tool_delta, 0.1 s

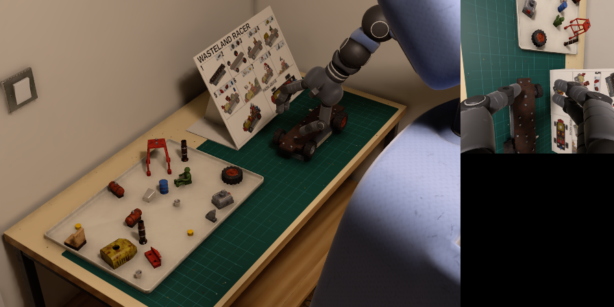R 167 992 1508, -51 84 17, -65 -51 56, 62, tips 0 -43 176, 15 42 178, -15 42 178. Base. Camera 1151, -1 59 80, 100 1 0

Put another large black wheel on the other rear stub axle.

R535513517517492480501t500500500i500501500m500500500 B500500500
